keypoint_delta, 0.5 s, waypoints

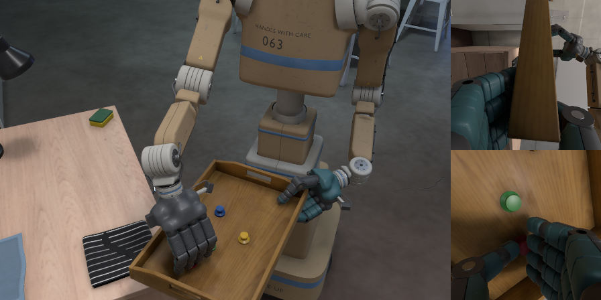R -94 880 718, 21 94 -28, 58 -35 -73, 9, tips 0 -23 179, 43 12 183, 14 12 183, -14 12 183, -43 12 183. L 174 921 951, -91 10 -41, -8 -100 -5, 5, tips 0 14 178, 43 -16 184, 14 -16 184, -14 -16 184, -43 -16 184. Camera 1035, 0 61 80, 100 0 0

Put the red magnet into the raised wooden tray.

R500514499506496494495503508t500512496i500494498m500494498r500494498l500494498 L499503501500491501497482499t500492497i500516493m500515494r500514494l500514494
